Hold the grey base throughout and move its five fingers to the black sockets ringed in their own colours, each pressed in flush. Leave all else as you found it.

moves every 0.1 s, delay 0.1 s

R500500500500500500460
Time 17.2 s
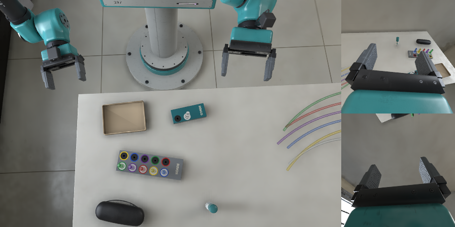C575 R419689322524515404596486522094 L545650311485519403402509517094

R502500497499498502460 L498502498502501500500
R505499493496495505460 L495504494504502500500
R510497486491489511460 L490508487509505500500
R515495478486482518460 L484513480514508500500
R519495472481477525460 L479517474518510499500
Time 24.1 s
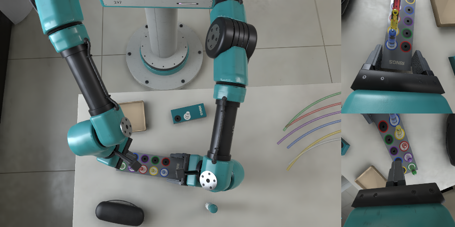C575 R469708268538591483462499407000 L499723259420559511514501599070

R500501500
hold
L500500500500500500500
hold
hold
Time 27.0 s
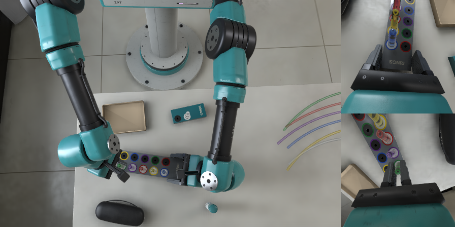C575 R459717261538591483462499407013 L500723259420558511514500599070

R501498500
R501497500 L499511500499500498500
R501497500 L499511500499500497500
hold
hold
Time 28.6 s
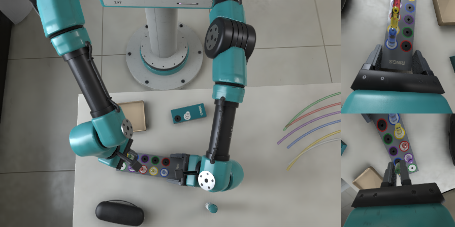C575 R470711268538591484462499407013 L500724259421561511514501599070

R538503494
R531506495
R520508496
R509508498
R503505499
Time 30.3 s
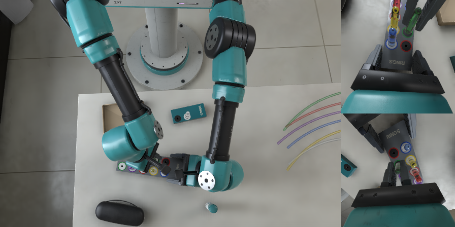C575 R487717266539591483462499407013 L500724259421561511514501599070

hold
hold
R500504500
R500502500501500500510
R500502499501500500509
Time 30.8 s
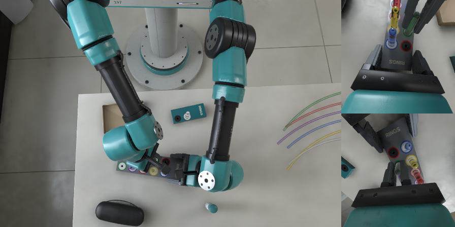C575 R487718266539591483462499407013 L500724259421561511514501599070

R500501499
hold
R500497500
R500485500
R499474500
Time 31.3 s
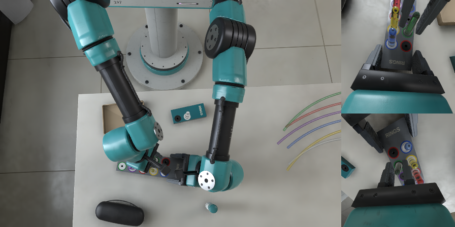C575 R487717266539591484462500407022 L500724259421561511514501599070

R490474497
R480480493
R471488490
R466495489
R468504490
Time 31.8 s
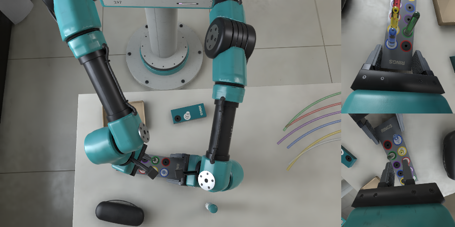C575 R477706263539591484462500407022 L500724259421561511514501599070

R475511492500501501500
R485520495
R495525498500500500500
R500521500
R500512500
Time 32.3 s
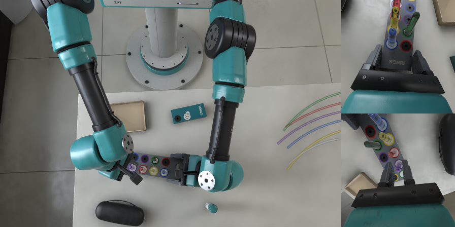C575 R468715260538591484462500408022 L500724259421561511514501599070

hold
R500502500
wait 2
R500500499500500500478
hold
R500500500
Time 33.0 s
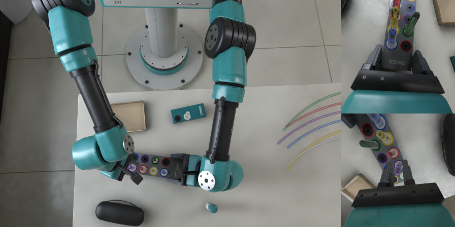C575 R468717260538591484462500408022 L500724259421561511514501599070

hold
hold
R500499500
R500498500
R500497500
R500497500
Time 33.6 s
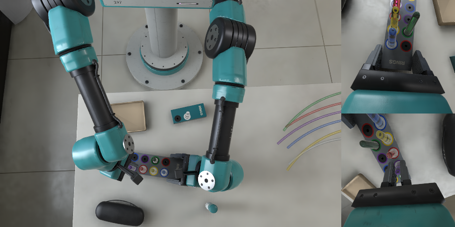C575 R468717260538591484462499408013 L500724259421561511514501599070

R500496500
R500496500
R500496500
R500497500
R500498500
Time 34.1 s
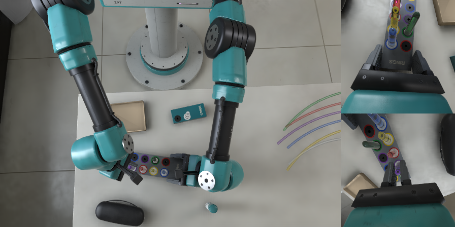C575 R468715260538591484462499408013 L500724259421561511514501599070

hold
hold
R500497500
R502493501
R509490506
R516491511499500500500
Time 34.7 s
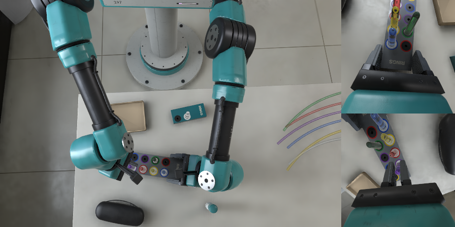C575 R469712260538591484461500408013 L500724259421561511514501599070

R521495515498500499500
R520503515
R514508510499500499500
R507508504
hold
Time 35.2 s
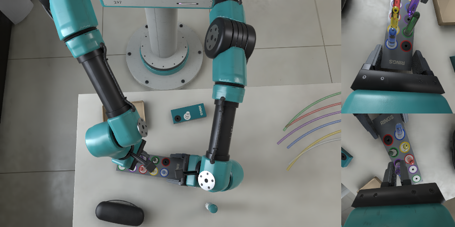C575 R478713267539590481461498408013 L500724259421561511514501599070

R500502500
hold
hold
R500501500
R500503499
R500504499
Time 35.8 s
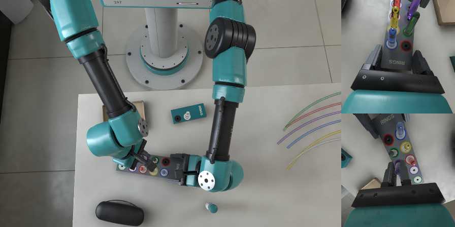C575 R478714267539590481461498408013 L500724259421561511514501599070

R500504500
R500506500
R500508500
R500511500
R500512500
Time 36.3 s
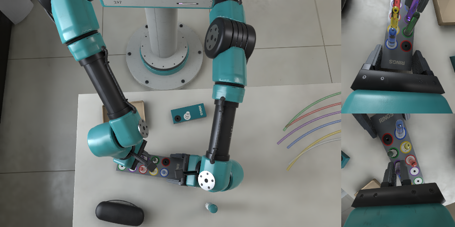C575 R478716267540590481461498408013 L500724259421561511514501599070

R500511500
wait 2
R500505500
R500502500500500501510
R500502500500500501509
hold
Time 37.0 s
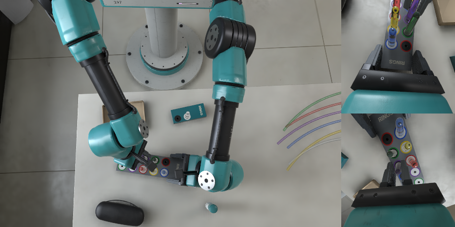C575 R478717267540590481461497408021 L500724259421561511514501599070

hold
R500497500
R500485500
R500474498
R499475491501500499500
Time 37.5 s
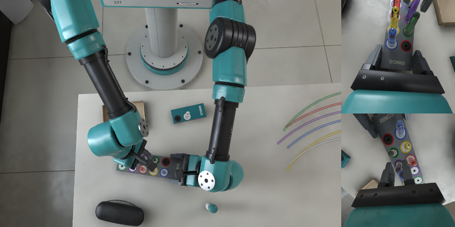C575 R478713267539590481461497408022 L500724259421561511514501599070

R498485485
R497495481501500499500
R497501480
R499514487
R500523495
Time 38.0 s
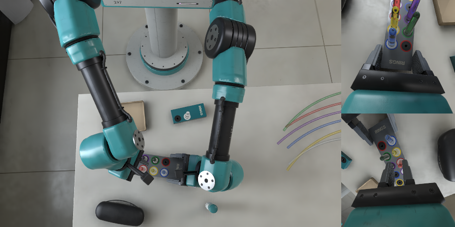C575 R477708259540590482461499408022 L500724259421561511514501599070

R500521499
R500513500
R500504500
hold
hold
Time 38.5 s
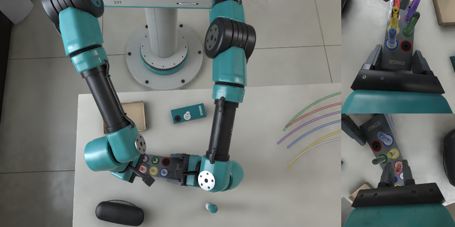C575 R477716258541590482461499408022 L500724259421561511514501599070

R500500500500500500478
hold
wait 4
R500499500
R500498500
R500497500
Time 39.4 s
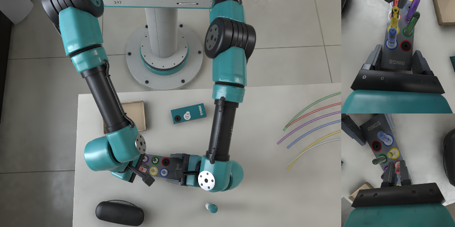C575 R477716258540590482461499408012 L500724259421561511514501599070

R500496500
R500496500
R500495500
R500496500
hold
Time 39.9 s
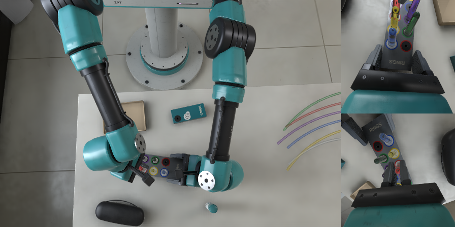C575 R477714258541590482461499408012 L500724259421561511514501599070

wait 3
R500497500
R501491500
R502480501
R506471502
R516469505500500499500
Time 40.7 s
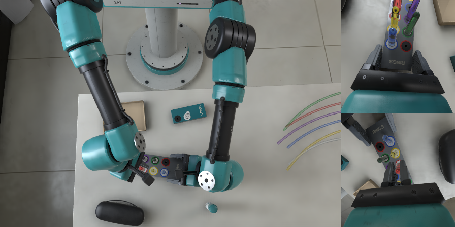C575 R478709259541590482461499408012 L500724259421561511514501599070

R528473508499500499500
R535491510
R536511511499500499500
R526527508499500499500
R513531503
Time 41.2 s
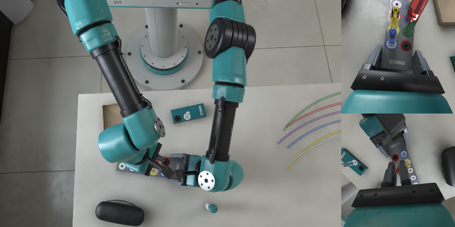C575 R493701263542589481461498408012 L500724259421561511514501599070

R506526501
R502516500
R500507500
hold
hold
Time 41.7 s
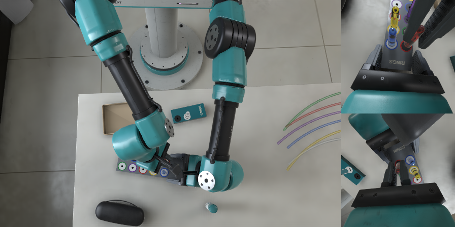C575 R496712264542589480461498408012 L500724259421561511514501599070

R500501500499500500500
R500502500
R500503500499500500500
R500505500
R500506500
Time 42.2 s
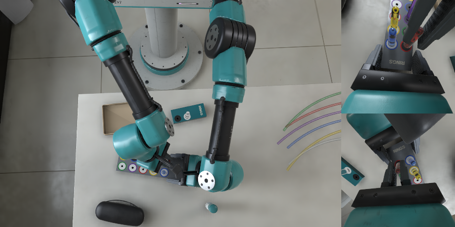C575 R496713265542588479461497408012 L500724259421561511514501599070

R500508500
R500511500
R500513500
R500511500
hold
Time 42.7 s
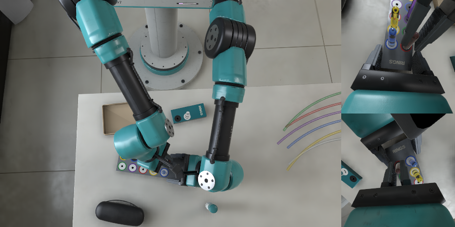C575 R496716265542588478461496408012 L500724259421561511514501599070

hold
R500505500
R500503500501500501510
R500502500
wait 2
R500498500
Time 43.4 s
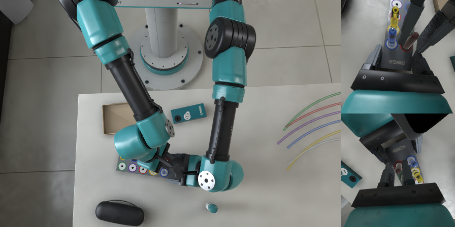C575 R496716265542588479461497408022 L500724259421561511514501599070

R500489500
R498480499
R490479493501500501500
R482483486503500502500
R478496483503500503500
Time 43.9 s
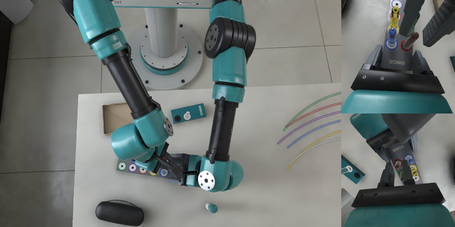C575 R494709263541589480461497408022 L500724259421561511514501599070

R478509484503500503500
R486518490
R496519496
R500515499
R500510500
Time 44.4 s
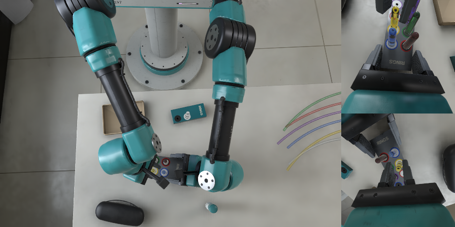C575 R486714257538591483461499408022 L500724259422561511514501599070

R500505500
hold
hold
R501500500500500500477
hold
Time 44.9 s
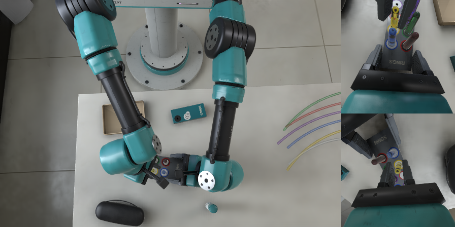C575 R486716257538591483461499408022 L500724259422561511514501599070

hold
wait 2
R500499500
R500498500
R500496500
R500495499
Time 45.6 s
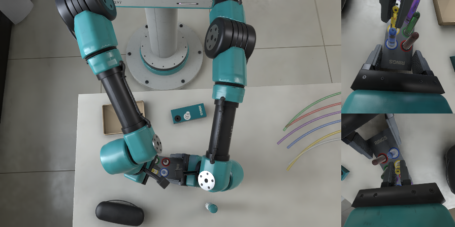C575 R486716257538591483461499408012 L500724259422561511514501599070

R500494499
R500493500
R500493500
R497487501
R493475503
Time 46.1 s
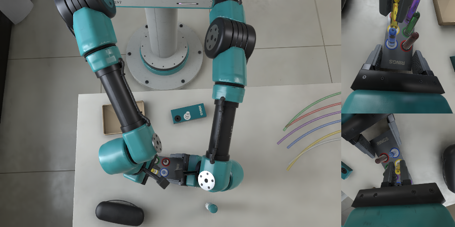C575 R486712257538591483461499408012 L500724259421561511514501599070

R484471508
R470477516
R459487521
R458500521
R462513519
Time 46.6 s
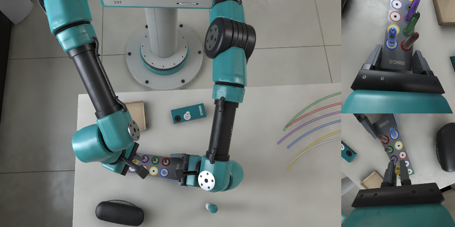C575 R471701264538591483461499408012 L500724259421561511514501599070

R472525514
R483528508
R493522504
R499512501
R500505500
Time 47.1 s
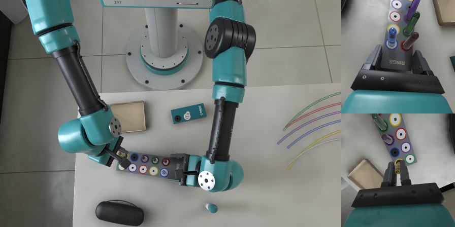C575 R461712270538591483461499408012 L500724259421561511514501599070

hold
hold
hold
R500501499500500499500
R500502498499500499500
R500503499
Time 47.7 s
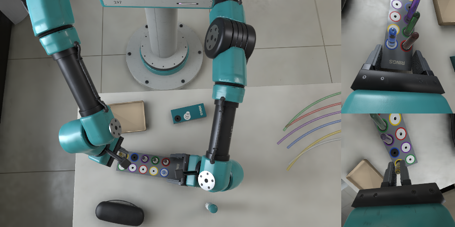C575 R460713270539591483461499408012 L500724259421561511514501599070

R500504500
R500506500
R499508500
R499510500
R500512500
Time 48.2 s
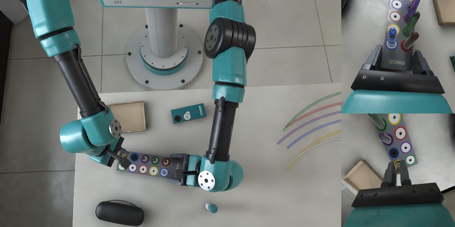C575 R460715270539590482461499408013 L500724259421561511514501599070

R500510500
R500507500
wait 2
R500504500
R500502500501500500510
hold
R500501499
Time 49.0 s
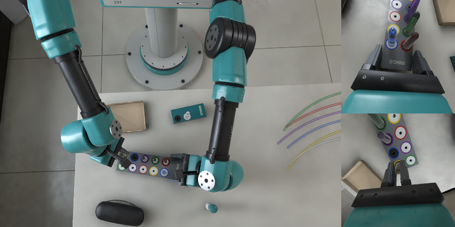C575 R460717270539590482461499408016 L500724259421561511514501599070

hold
R500498500
R500490500
R502481499
R514478494
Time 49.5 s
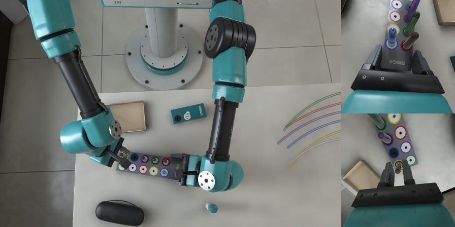C575 R460715270539590483461499408023 L500724259421561511514501599070

R527481489
R538489484
R543496481
R546499480
R543500481
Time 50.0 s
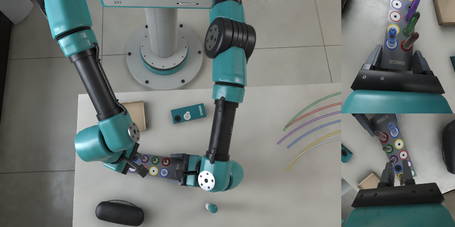C575 R476707263539591483461500408023 L500724259421561511514501599070

R540505483
R534511485499500499500
R519516491
R505519497
R500516499
